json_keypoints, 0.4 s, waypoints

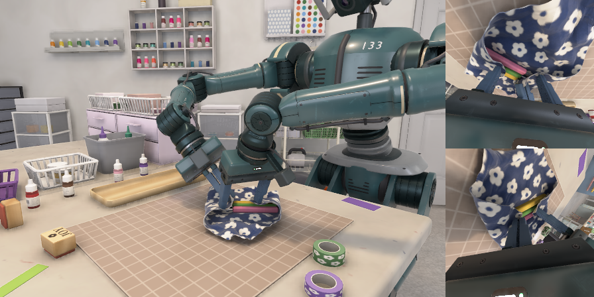R 459 -81 37, -24 61 -75, -67 46 58, 2. L 459 -44 35, -14 -39 -91, 93 -36 1, 72. Base. Camera 889 360 271, -67 -71 -21, -73 68 -1
{"right": {"points": [487.5, -155.2, 127.7, 466.6, -86.5, 30.9, 451.8, -76.3, 43.9]}, "left": {"points": [475.8, 3.4, 143.7, 501.5, -60.6, 35.3, 416.0, -27.5, 34.2]}, "base": [0.0, 0.0, 0.000]}

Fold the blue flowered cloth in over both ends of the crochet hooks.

{"right": {"points": [483.7, -153.8, 133.8, 467.6, -88.4, 32.8, 443.1, -71.6, 54.2]}, "left": {"points": [489.2, -2.5, 137.4, 502.0, -61.0, 23.7, 417.1, -28.2, 34.2]}, "base": [0.1, 0.1, 0.000]}
